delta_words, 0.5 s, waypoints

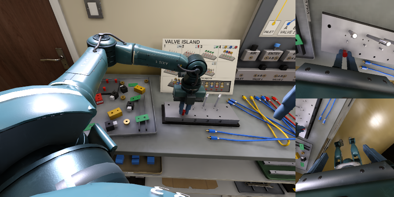R 264 149 101, 0 100 0, 70 0 -72, 110. L 156 387 379, 0 100 0, 100 0 -6, 14. Base. Head 46 40. Camera 1355, 0 64 77, 100 0 0

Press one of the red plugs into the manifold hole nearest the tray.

L down 9 close 14 E499500
